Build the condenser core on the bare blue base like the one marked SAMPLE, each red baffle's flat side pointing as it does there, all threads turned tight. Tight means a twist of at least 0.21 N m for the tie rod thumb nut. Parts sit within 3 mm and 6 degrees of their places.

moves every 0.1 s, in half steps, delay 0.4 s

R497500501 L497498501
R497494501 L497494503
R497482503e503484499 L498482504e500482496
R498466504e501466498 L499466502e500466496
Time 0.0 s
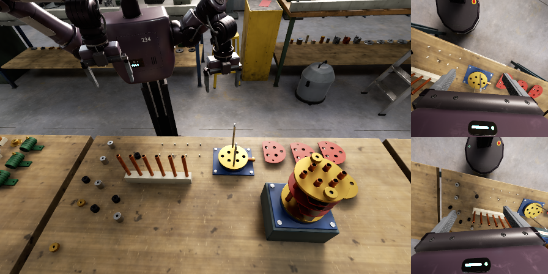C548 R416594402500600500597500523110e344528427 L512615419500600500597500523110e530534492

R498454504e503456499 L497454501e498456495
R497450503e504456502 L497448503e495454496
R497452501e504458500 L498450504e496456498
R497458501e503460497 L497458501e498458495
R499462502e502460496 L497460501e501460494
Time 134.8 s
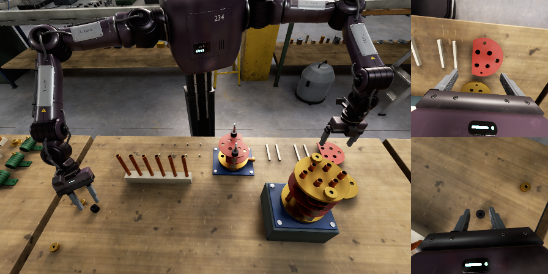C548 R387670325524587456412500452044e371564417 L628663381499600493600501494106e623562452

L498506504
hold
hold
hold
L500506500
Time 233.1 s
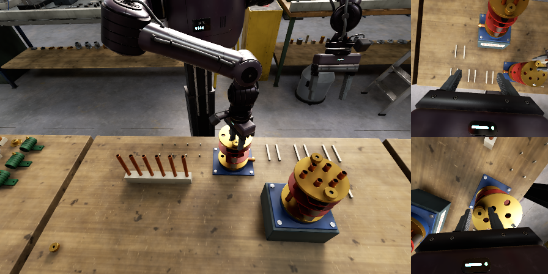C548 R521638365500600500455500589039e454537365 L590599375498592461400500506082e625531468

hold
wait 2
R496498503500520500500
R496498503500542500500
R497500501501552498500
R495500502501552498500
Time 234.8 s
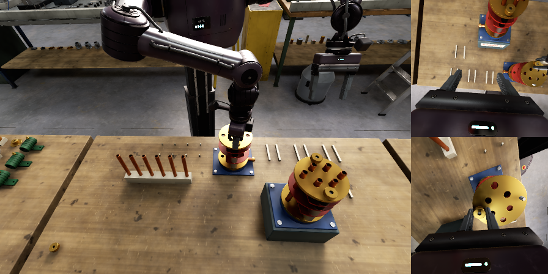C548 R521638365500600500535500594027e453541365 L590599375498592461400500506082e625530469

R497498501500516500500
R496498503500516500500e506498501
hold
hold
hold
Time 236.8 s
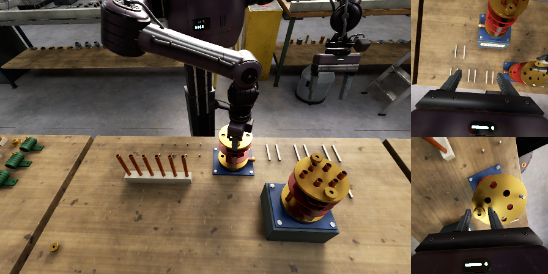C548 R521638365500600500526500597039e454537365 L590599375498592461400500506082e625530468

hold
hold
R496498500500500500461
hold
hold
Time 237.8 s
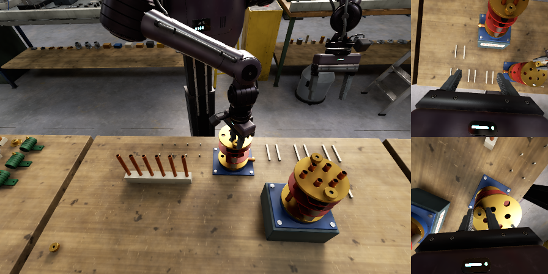C548 R521638365500600500453500588027e457530367 L590599375498592461400500506082e625531468

R499498502498522499500
R499498502498544499500
R497498501501552498500
R496498503501550498500
R496500503500538500500
R496500503500524500500
R496500503500518500500
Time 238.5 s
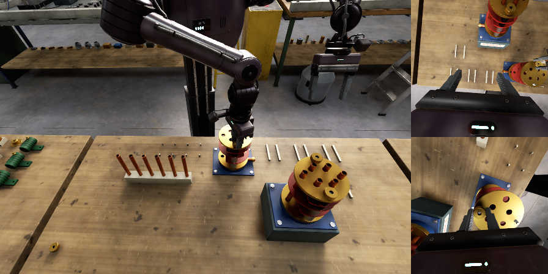C548 R522638365500600500472500596028e457532366 L590599375498592461400500506082e625531468

R496500503500516500500
R497500501500516500500e506500501
R496500503500518500500
R497500501500530500500
R499500502500544500500
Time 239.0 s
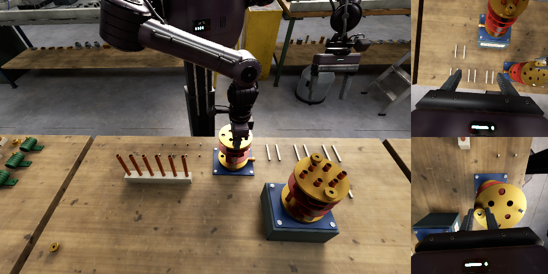C548 R521638365500600500500500600026e455535366 L590599375498592461400500506082e625531468

R497498501500496500500
hold
hold
hold
hold
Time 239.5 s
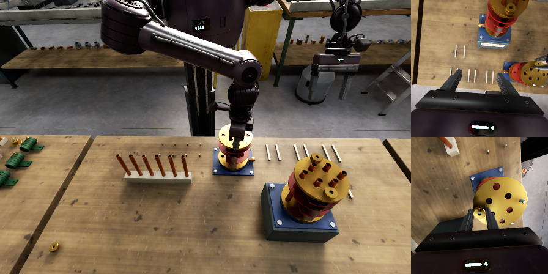C548 R521638365500600500523500597027e455536365 L590599375498592461400500506082e625531468

R497498501498500499515
hold
hold
R497498501500500500500
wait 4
R496492503
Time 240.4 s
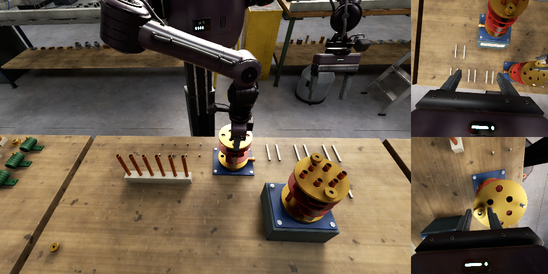C548 R521638364500600500513500599040e455536365 L590599375498592461400500506082e625531468

R496480503
R496464503
R496450503e494468503
R496444503
R496446503
R496460503
R497476501
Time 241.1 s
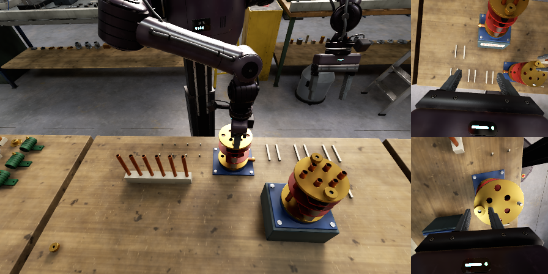C548 R521634365500600500513500599040e454534365 L590599375498592461400500506082e625531468

R497488501
R497496501
hold
hold
B500499500
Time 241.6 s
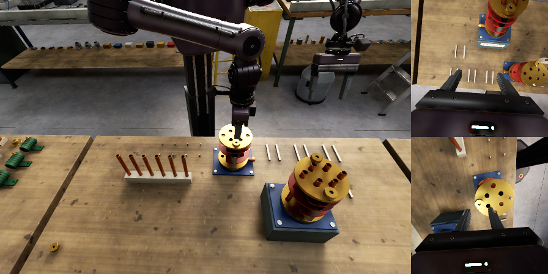C548 R521622365500600500513500599040e452527366 L590599376498592461400500506082e625531468

B497493504
B491482511
B485469518
B481458523
B477450527
B476446529
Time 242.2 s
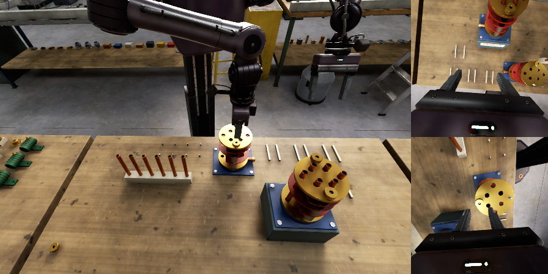C548 R521622365500600500512500599040e451527366 L590599376498592461400500505082e623531469

B476446530
B478450528
B481457524
B485467518
B490479512
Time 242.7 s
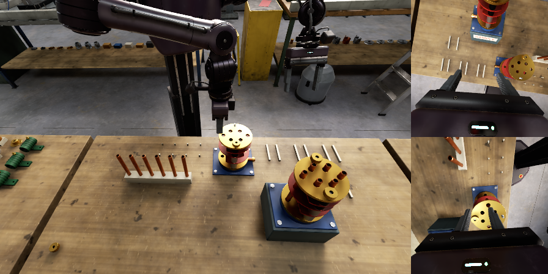C548 R504621371500600500503500600040e434526366 L571598389502592461400501497082e598531484

hold
hold
hold
hold
hold
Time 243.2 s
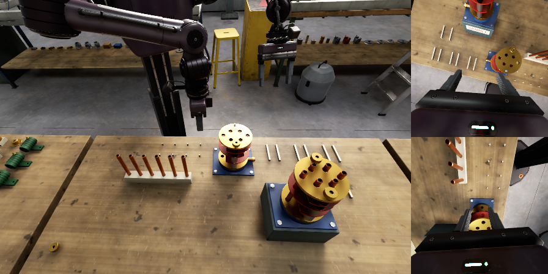C548 R489622375500600500495500600040e421527365 L555599398505592461401501488082e573531495

hold
hold
hold
hold
hold
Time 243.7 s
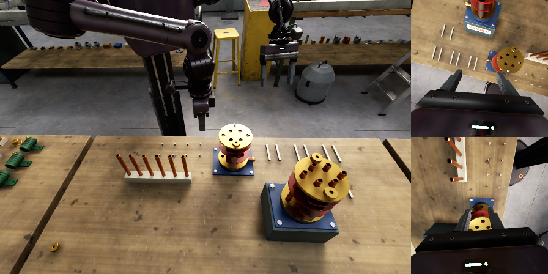C548 R491622375499600500495500600040e421527365 L557600398504592461401500488082e573531496

R499492502
R496480502e501480506
R494466501e500462510
R493454502e497462510
R496448502e495468509
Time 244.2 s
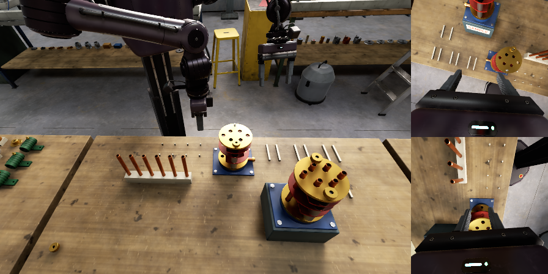C548 R490622375500600500495500600040e421527365 L556599398505592461401500488082e573531496

R499450502e499468512
R499462502e500468513 L497498500
R497478500e501474511
R496490502
R496496502
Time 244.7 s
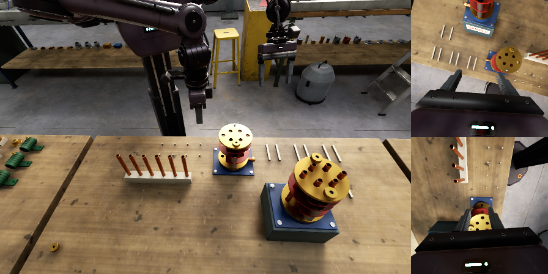C548 R490612375500600500495500600040e420518367 L556599398505592461401500488082e573531496

hold
hold
hold
R497504500 L499502502
R497512500e503514500 L498512503e501512496
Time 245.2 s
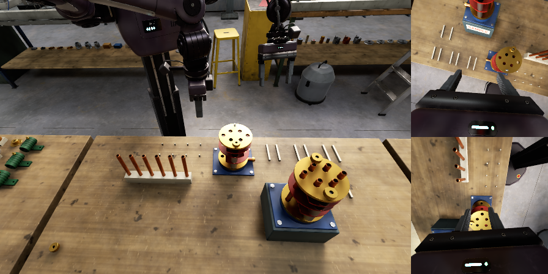C548 R490607375500600500495500600040e419513369 L556599398505592461401500488082e573531495

R496522502e502526501 L496522502e501524496
R496530502e502534501 L497528500e499532494
R497536500e502540501 L497534500e501538496
R497542500e503546500 L497542500e501542496
R496550502e506550499 L496552502e501546496
R496552502e506550499 L496552502e501546496
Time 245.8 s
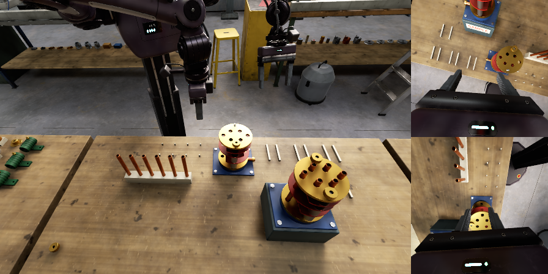C548 R490610375500600500495500600040e419516369 L556602398505592461401500488082e573534496

R496548502e504548498 L496546502e501544496
R497540500e503542500 L497538500e501540496
R497536500e503540500 L497536500e501538496
R496536502e504540501 L496536502e501536496
R496536502e503540500 L496536502e501536496
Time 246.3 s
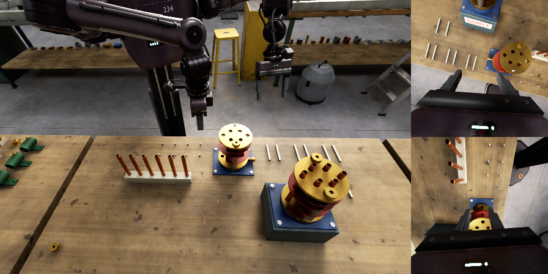C548 R490623375500600500495500600040e420528369 L556615398505592461401500488082e573546495

R497534500e504538501 L496534502e501536496
R497534500e504538501 L497534500e501536496
R497536500e504538501 L497534500e501536496
R496536502e504538501 L497534500e501534496
R496536502e503538500 L496536502e501534496
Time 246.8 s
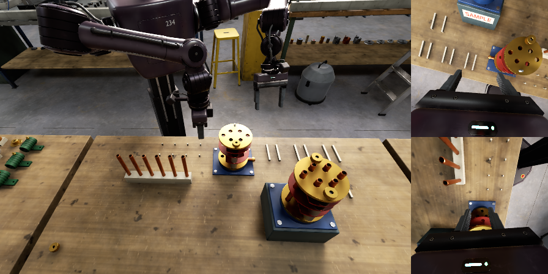C548 R490634375500600500495500600040e419539369 L556626398505592461401500488082e573557495

R497532500e502536501 L496532502e500534497
R499534502e503540502 L497534500e500538497
R499542502e504546501 L499542502e501542496
R496544502e503546500 L499542502e501542496
R497540500e503544500 L497538500e501540496
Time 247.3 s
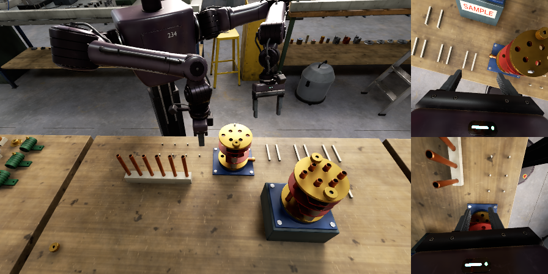C548 R490644375500600500495500600040e420549369 L556636398505592461401500488082e573567495

R497540500e503542500 L496538502e501540496
R496538502e503540500 L496538502e501538496
R496534502e502538501 L496534502e501536496
R497536500e503542500 L497538500e501538496
R497538500e503542500 L497538500e501538496
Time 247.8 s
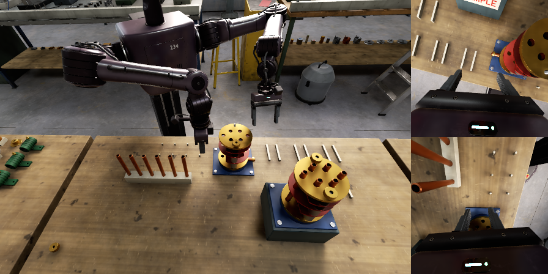C548 R490655375500600500495500600040e420561369 L556647398505592461401500488082e573578495

R499536502e504540501 L497534500e501538496
R499532502e503536502 L497530500e500536497
R496524502e500532503 L498524503e500534497
R496516502e500522503 L498514503e502522497
hold
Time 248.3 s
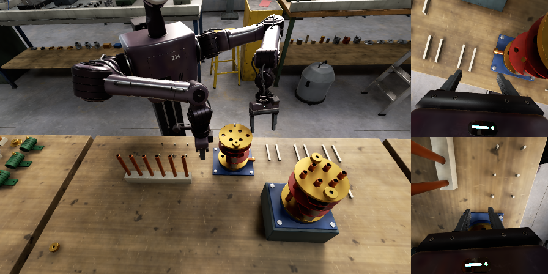C548 R490666375500600500495500600040e419571369 L556658398505592461401500488082e573589495

L497500500
hold
hold
hold
R497488500
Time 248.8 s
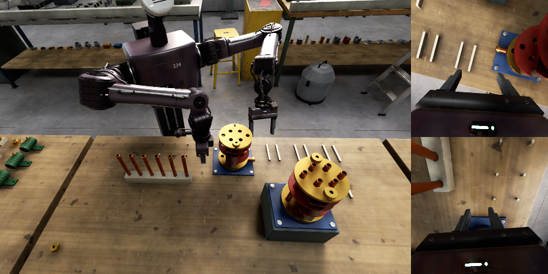C548 R490672375500600500495500600040e419578369 L556664398505592461401500488082e573596495

R496474502
R496454502e496474512
R497438500e494454524
R499426502e494450528
R498422503e493448532
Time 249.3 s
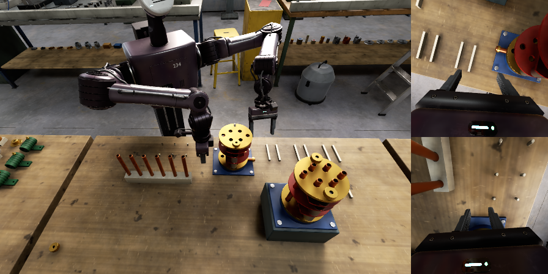C548 R490671375500600500495500600040e419577369 L556664398505592461401500488082e573596495

R497422500e492446537
R497422500e495452536
R496422502e495452542
R497422500e497454543
R497422500e499458544
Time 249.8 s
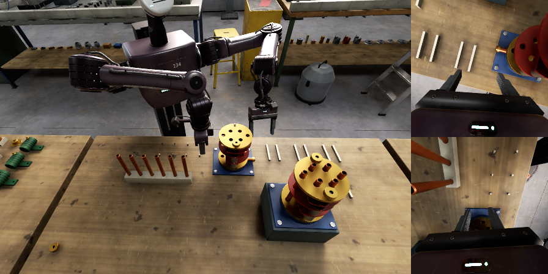C548 R490654375500600500495500600040e416566375 L556664398505592461401500488082e573596495

R498422503e501458551
R496422502e505462552
R497422500e509470547
R496426499e512472550
R492432497500498500500e510470559
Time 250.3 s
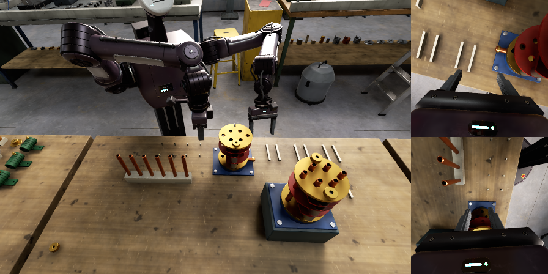C548 R490632375500600500495500600040e414552387 L556664398505592461401500488082e573596495

R482454484500492500500e503478542
R469480468500484500506
R453508449500476500500
R442526435500470500500
R435536427500466500500e467514464
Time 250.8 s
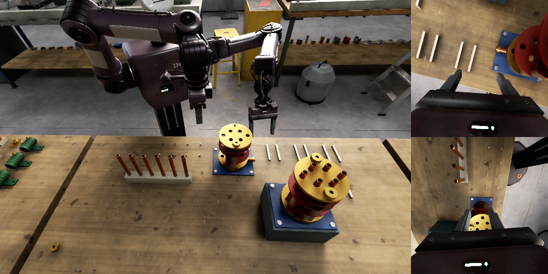C548 R489612375500600500494500600040e414543402 L556664398505592461401500488082e573596495

R432538428498464499500e467520457
R432538428498462499500e469522458
R432538425499462502500e473524459
R432538425499462502500e480524464
R432538425500464500500e480528464
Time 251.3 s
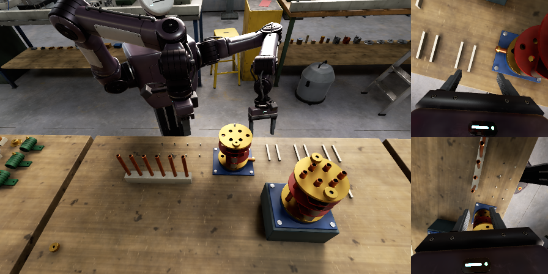C548 R477614360500600501471500596046e407542399 L556664398505592461401500488082e573596495

R429536425498464499500e480526467
R428538427498462499500e480528467
R426538433497460500500e480530467
R423540436499462502500e477534465
R420540441500462500500e472540464
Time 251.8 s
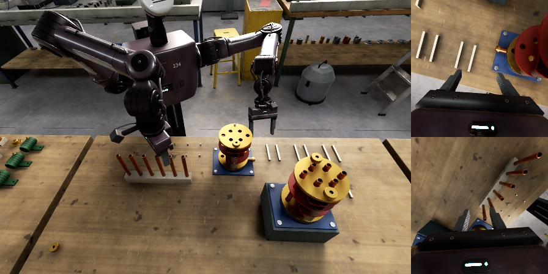C548 R459625339500600501439500580046e398549389 L556664398505592461401500488082e573596495

R414540444500460500500e467542467
R411538452498460499500e462542471
R409538458497462500500e461542475
R405538462499462502500e463542479
R404538467500462500500e463542482
